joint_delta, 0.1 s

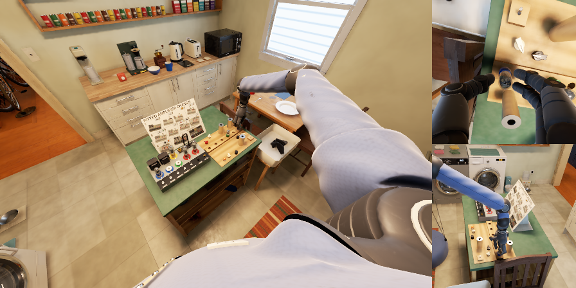R joints 87 32 -124 49 -59 20 -10, 970 -480 918, 0 1 -100, -55 83 0, 37, tips 0 -30 176, 15 29 178, -15 29 178. Torso joints 911. Base. Head -17 49. Camera 150 -15 1727, 62 -20 -76, -29 -96 1

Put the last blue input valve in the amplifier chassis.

R500501500501500499501498t500502500i500498500m500498500 B500500500
